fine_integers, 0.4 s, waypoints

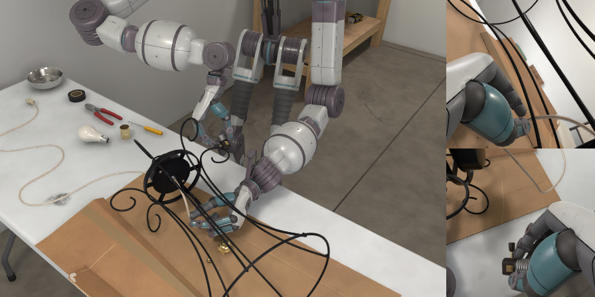R 532 49 855, 7 56 -83, 52 -73 -44, 20, tips 22 37 153, 30 78 154, 6 78 154. L 822 94 806, 56 -82 -11, -81 -57 11, 0, tips 22 -45 152, 24 -71 154, 8 -54 92. Camera 1541 467 1667, -73 -30 -61, -38 92 0
53180,4912,85476,-24859,-6759,-2998,2048,2208,3688,15294,3036,7762,15406,645,7790,15428,82171,9415,80611,17541,-8095,14923,0,2151,-4547,15238,2429,-7106,15430,849,-5414,9236

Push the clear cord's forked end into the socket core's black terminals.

53161,4886,85504,-24854,-6759,-3004,601,2536,6798,14109,2940,5786,14702,664,6661,14988,82401,9149,80738,17558,-8087,14932,172,2075,-4179,15272,2353,-7385,15469,849,-5419,9274
